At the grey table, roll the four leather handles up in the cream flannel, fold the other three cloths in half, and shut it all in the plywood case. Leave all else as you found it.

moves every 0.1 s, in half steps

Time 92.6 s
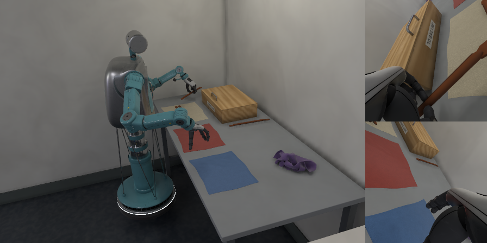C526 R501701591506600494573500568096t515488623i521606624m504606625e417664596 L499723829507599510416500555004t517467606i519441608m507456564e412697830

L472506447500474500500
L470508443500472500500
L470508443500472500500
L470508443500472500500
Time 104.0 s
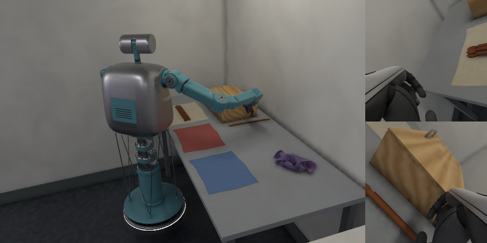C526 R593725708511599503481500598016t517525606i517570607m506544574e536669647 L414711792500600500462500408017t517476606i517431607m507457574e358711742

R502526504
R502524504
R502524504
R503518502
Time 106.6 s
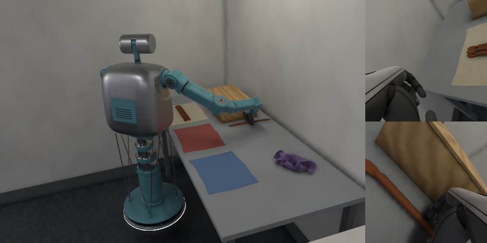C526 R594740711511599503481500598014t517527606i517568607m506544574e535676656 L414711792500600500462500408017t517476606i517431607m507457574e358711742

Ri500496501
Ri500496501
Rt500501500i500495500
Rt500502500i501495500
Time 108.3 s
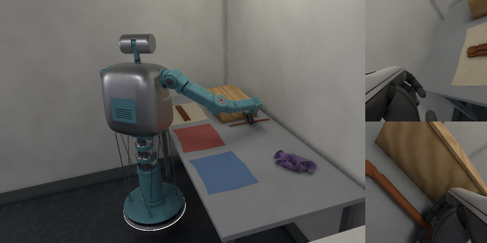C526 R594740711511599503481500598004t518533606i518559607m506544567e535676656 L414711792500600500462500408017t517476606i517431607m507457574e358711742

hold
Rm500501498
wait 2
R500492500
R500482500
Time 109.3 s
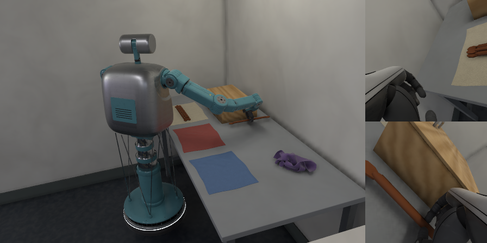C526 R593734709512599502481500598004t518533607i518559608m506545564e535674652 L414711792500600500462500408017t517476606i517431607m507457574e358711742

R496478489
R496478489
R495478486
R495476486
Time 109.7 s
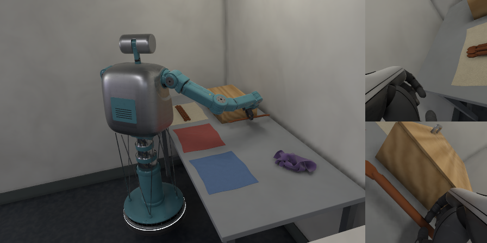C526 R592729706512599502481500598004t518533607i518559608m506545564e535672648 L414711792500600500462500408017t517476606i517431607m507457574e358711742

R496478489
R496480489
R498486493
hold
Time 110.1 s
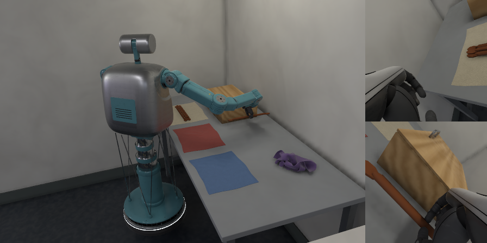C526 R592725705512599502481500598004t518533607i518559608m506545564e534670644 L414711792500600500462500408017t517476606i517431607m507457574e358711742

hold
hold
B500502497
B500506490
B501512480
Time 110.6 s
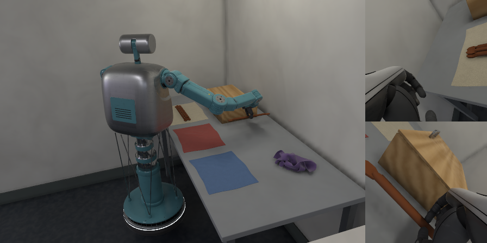C526 R591726703511599502482500598004t518533607i518559608m506545564e533670643 L415711793500600500460500408017t517476606i517431607m507457574e358711743

B501518469
B501524459
B502530450
B503535442
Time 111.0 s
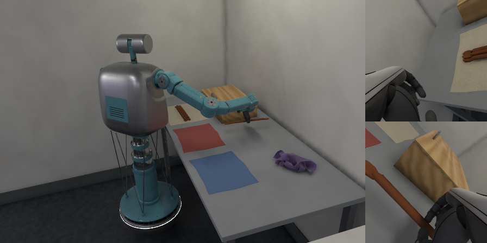C526 R583726686512599501494500600004t518533607i518559608m506545564e518670634 L419711797500600500449500414017t517476606i517431607m507457574e357711754

R499500502498500499500 B503538436
B503540431
B504543427
B504545424
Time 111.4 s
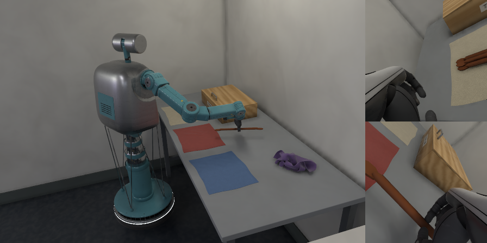C526 R564726659512599498516500599004t518533607i518559608m506545564e489670623 L427711803500600500432500426017t517476606i517431607m507457574e358711775

B504545423
B504544424
B504543426
B504541430
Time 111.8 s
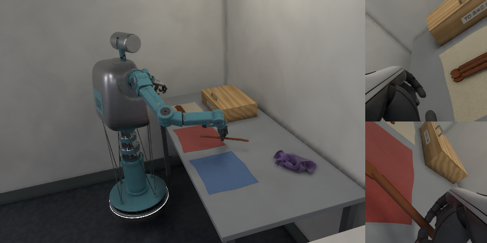C526 R537726635511599495539500592004t518533607i518559608m506545564e456670617 L438711807500600500417500445017t517476606i517431607m507457574e364711796

B503538435
B502534442
B502530450
B502524458
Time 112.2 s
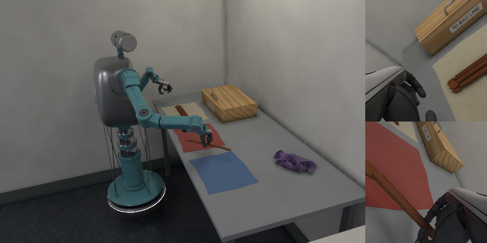C526 R513725622510599493555500584004t518533607i518559608m506545564e429670619 L447711809500600500408500461017t517476606i517431607m507457574e372711811

B501519467
B500513478
B500507489
hold
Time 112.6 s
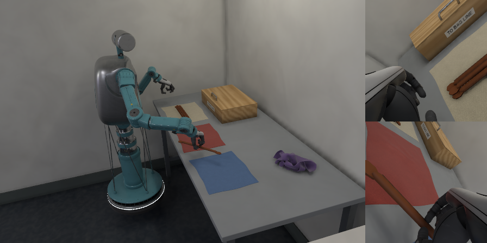C526 R502725618510599493561500579004t518533607i518559608m506545564e419670621 L450711809500600500405500468017t517476606i517431607m507457574e376711817

hold
hold
hold
hold
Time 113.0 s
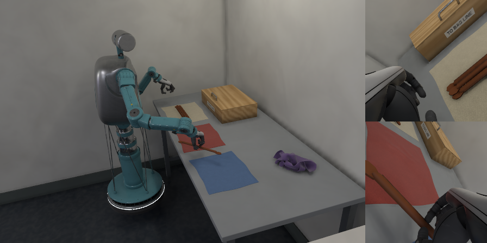C526 R503726618509599492561500579004t518533607i518559608m506545564e419670621 L451711809500600500405500468017t517476606i517431607m507457574e376711817

hold
R500500523500502500500
R501498548500506500500
R502500571500510500500
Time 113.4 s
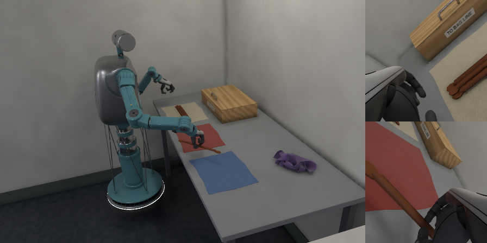C526 R503725622509599492562500578004t518533607i518559608m506545564e417671621 L451711809500600500405500468017t517476606i517431607m507457574e376711817

R504500585500512500500
R503500592500512500500
R503498595501512498500
R505498594501512498500
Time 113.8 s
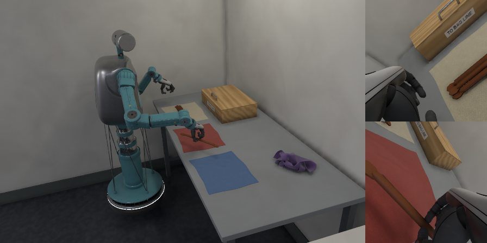C526 R503725641509599491569501572004t518533607i518559608m506545564e414673621 L451711809500600500405500468017t517476606i517431607m507457574e376711817

R503498592503512500500
R503498592502512501500
R503498592500512500500
R500498593501512498500
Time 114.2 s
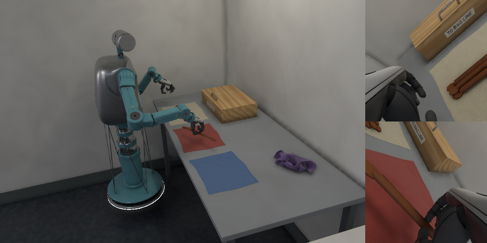C526 R504725661508599490575501566004t518533607i518559608m506545564e417676624 L451711809500600500405500468017t517476606i517431607m507457574e376711817

R497498593503512500500
R495500594502512501500
R491500591500510500500
R489500592501510498500
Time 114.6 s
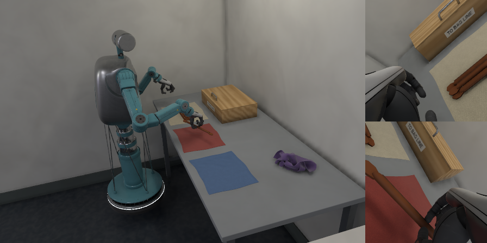C526 R503725681507599490581501559004t518533607i518559608m506545564e421684631 L451711809500600500405500468017t517476606i517431607m507457574e376711817

R486498592501512498500
R481498591500512500500
R480500590500512500500
R477500590500510500500
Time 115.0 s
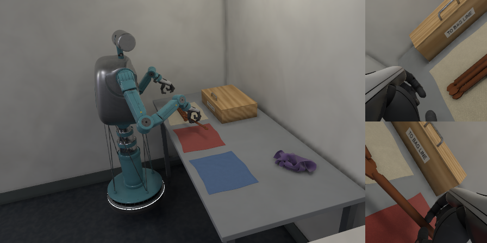C526 R499725700506599489586500552004t518533607i518559608m506545564e426694643 L451711809500600500405500468017t517476606i517431607m507457574e376711817

R477498590500510500500
R475500589500512500500
R475500589500512500500
R474500591500510500500
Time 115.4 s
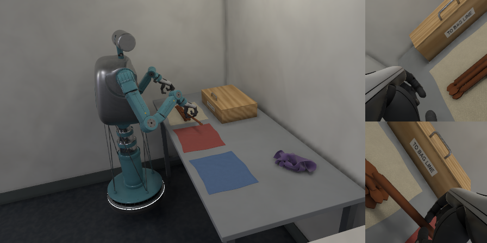C526 R494725719505599489590500544004t518533607i518559608m506545564e429701659 L451711809500600500405500468017t517476606i517431607m507457574e376711817

R475500589500510500500
R475500589500510500500
R474500588500510500500
R473500590502510501500e510506577
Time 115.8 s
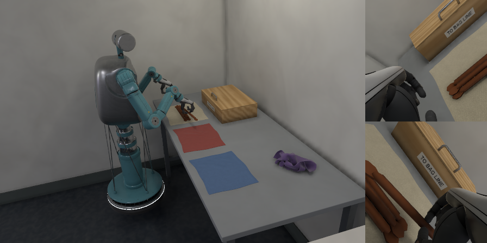C526 R489725738505599488593500537004t518533607i518559608m506545564e430705677 L451711809500600500405500468017t517476606i517431607m507457574e376711817

R473502590502512501500e517498570
R475504589501510498500e512494574
R474506588501510498500e500496577
R471512586500508500500
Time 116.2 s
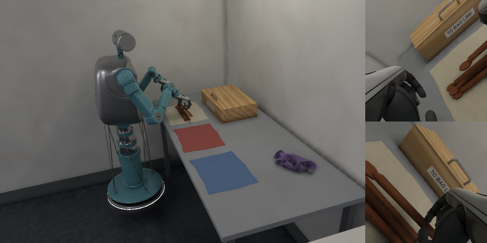C526 R483725757504599489596500530004t518533607i518559608m506545564e432705693 L451711809500600500405500468017t517476606i517431607m507457574e376711817

R472520581t499502499i501496498
R478520563e500490543
R486516539e514488518
R492510517e512494504
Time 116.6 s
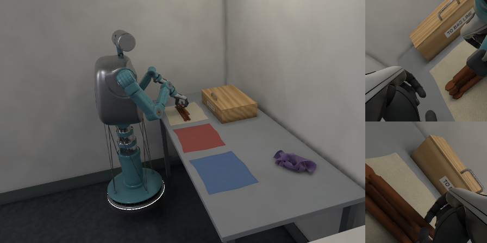C526 R478729771504599488596500528004t517533607i518559608m506545564e432703703 L451711809500600500405500468017t517476606i517431607m507457574e376711817

Re504498501
hold
hold
hold
R502502501500504500500
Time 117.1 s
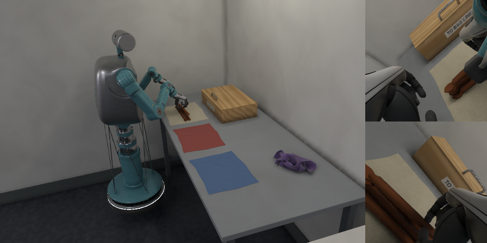C526 R478730771503599488596500528004t517533607i518559608m506545564e433703703 L451711809500600500405500468017t517476606i517431607m507457574e376711817

R503506500500506500500e510496500
R504508501500508500500e514494498
R506510499500508500500e513494500
R503512500500506500500e506496499
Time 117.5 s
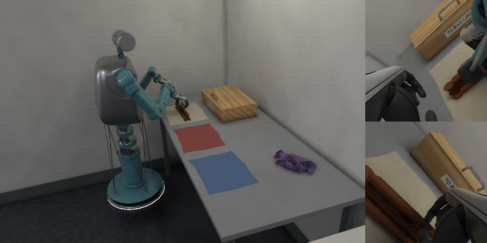C526 R479731771503599488597500523004t517533607i518559608m506545564e435702703 L451711809500600500405500468017t517476606i517431607m507457574e376711817

R501514498
R500510500
R500506500
hold
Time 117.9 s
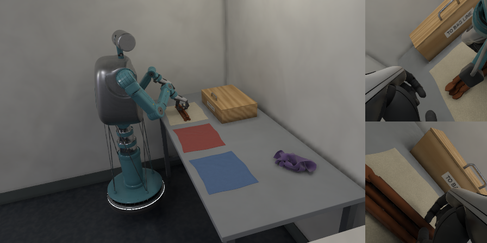C526 R479734771503599488598500522004t517533607i518559608m506545564e435702702 L451711809500600500405500468017t517476606i517431607m507457574e376711817

hold
Ri500497498
Rt500501500i500499500
Rt500499500i500501500
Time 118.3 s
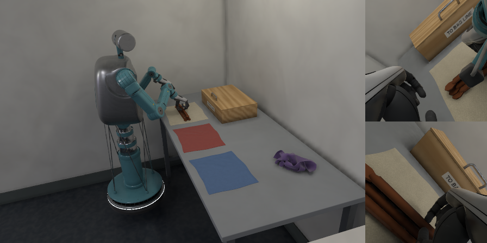C526 R479734771503599488598500522005t517532607i518560608m506545564e435702702 L451711809500600500405500468017t517476606i517431607m507457574e376711817

Rt500498500i500501500
Rt500498500i500502500
Rt500497501i500502500
Rt500495500i500506500m500500502
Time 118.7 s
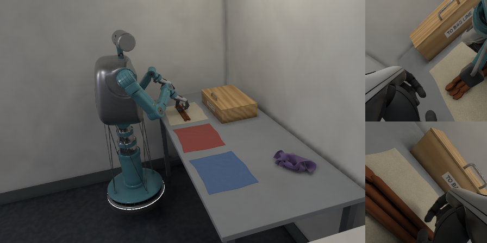C526 R479734771503599488598500522009t517529607i518562608m506545564e435702702 L451711809500600500405500468017t517476606i517431607m507457574e376711817

Rt500494500i499508499m500499505
Rm500499507
Rt500498499m500499507
hold
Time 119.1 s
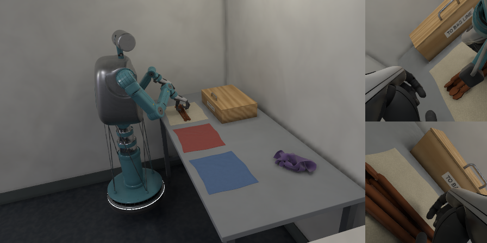C526 R479734771503599488598500522017t517524607i517569607m506543572e435702702 L451711809500600500405500468017t517476606i517431607m507457574e376711817

R500502500m500500503
hold
hold
hold
R500478500
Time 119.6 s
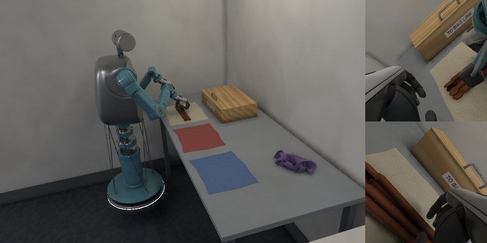C526 R479734771503599488598500522017t517524606i517569607m506543574e435702702 L451711809500600500405500468017t517476606i517431607m507457574e376711817

R498456496
R486450475502498501500
R474454448502496501500
R466462432502496501500
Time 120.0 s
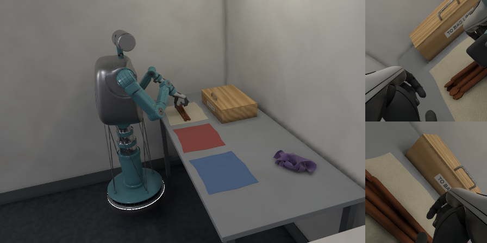C526 R476724766503599489597500523017t517524606i517570607m506543574e435702699 L451711809500600500405500468017t517476606i517431607m507457574e376711817

R462468427502496501500
R461472426502496501500
R464474428502496501500
R472480444502496501500e494502451
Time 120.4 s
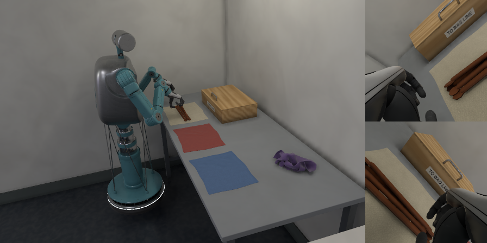C526 R468718751503600492596499526017t517524606i517570607m506543574e432705685 L451711809500600500405500468017t517476606i517431607m507457574e376711817

R480486463
R490494483
R498498493
hold
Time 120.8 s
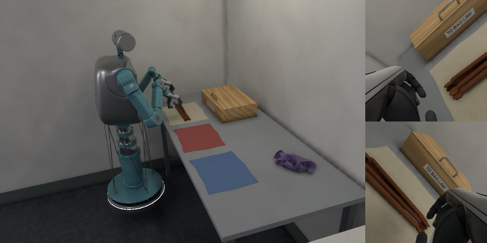C526 R466716746503600492596500527017t517524606i517570607m506543574e432705681 L451711809500600500405500468017t517476606i517431607m507457574e376711817

R500500500
hold
Lt500501501i499498502m499500501
Lt500506509i499491511m499499512
Lt502519517i500478517m498485535
Lt499530516i503471514m498463547
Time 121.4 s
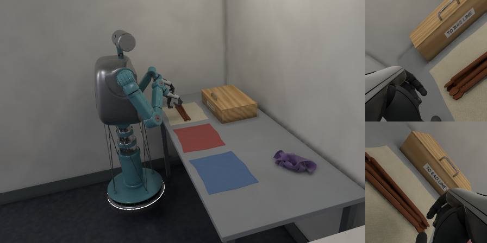C526 R466716746503600492596500527017t517524606i517570607m506543574e432705681 L451711809500600500405500468039t519487620i516414622m505452598e376711817

Lt498530508i504477506m499442537
Lt498518500i504489500m500456517
Lt498508498i502494499m500474502
Lm500488499
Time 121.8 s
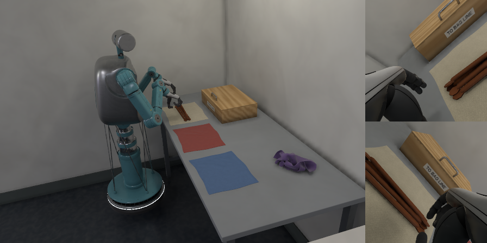C526 R466716746503600492596500527017t517524606i517570607m506543574e432705681 L451711809500600500405500468096t516511623i521395624m504400625e376711817

hold
Rt500499501i500501502m500500501
Rt501495508i499507510m499501509
Rt502483516i500520517m498512532
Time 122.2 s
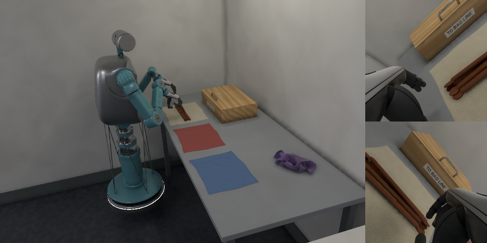C526 R466716746503600492596500527022t517521611i516574614m506543580e432705681 L451711809500600500405500468096t515512623i521394624m504394625e376711817

Rt500473516i502527515m498541547
Rt500471509i504527506m499554539
Rt499479502i504515500m500549519
Rt498490499i503507499m500529503
